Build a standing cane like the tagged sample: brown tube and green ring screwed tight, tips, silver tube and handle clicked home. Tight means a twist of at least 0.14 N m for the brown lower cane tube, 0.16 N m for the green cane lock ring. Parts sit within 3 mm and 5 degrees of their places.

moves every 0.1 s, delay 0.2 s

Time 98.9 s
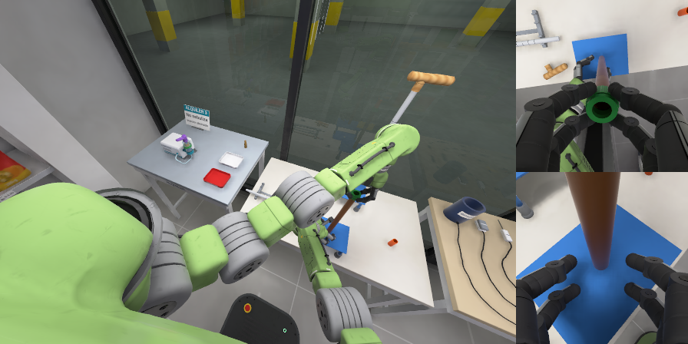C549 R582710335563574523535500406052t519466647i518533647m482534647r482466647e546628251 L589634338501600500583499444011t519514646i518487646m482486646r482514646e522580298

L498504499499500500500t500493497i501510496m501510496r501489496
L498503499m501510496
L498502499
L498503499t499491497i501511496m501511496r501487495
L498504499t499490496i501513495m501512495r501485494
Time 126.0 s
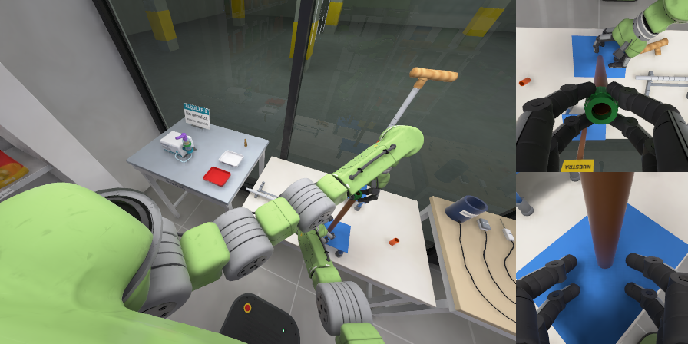C549 R582710337563574523535500406052t519466647i518533647m482534647r482465647e546626255 L590633338499600502428498570010t519512646i518486646m482486645r482513646e526588299

L499501500501562500500
L500501500500561500500
L500501499500561500500
R501507496m500505501 L500501500500562500500
Rr500496500 L499501500500562500500
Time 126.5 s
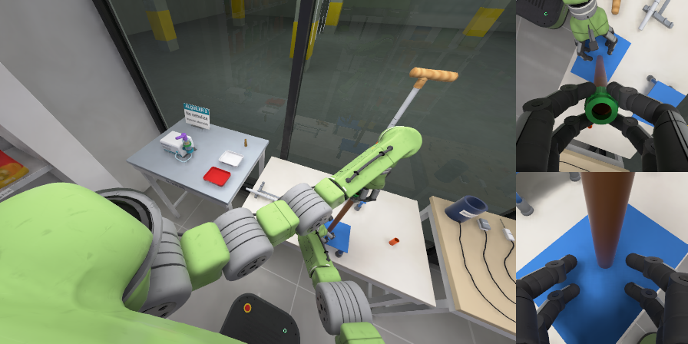C549 R582710337563574523535500406052t519466647i518533647m482534647r482465647e546626255 L590634338501600502529498596010t519512646i518486646m482486645r482513646e526592299

L499500500500562500500
L499501499500562500500
L499501499500562500500
L499500499500558500500
Rr500498501 L499500500500537500500
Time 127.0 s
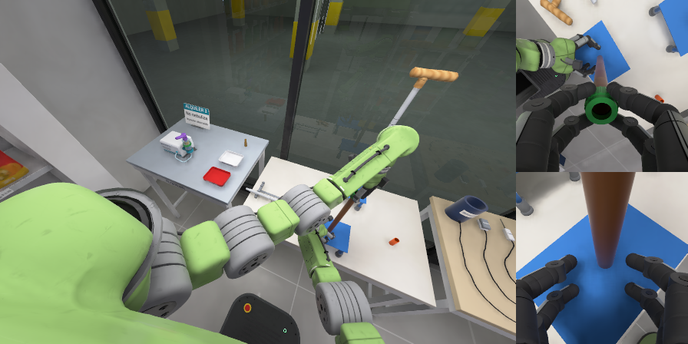C549 R582710336563574523535500406052t519466647i518533647m482534647r482465646e546626255 L590634338502600501596498528010t519512646i518486646m482486645r482513646e526594300

L499501500500515500500
Rm500504501
hold
R501508495 Lt499492497i500513495m500511496r500488496
Rr500499501 L499500499500499500500t500497499i500504499m500504499r500496499
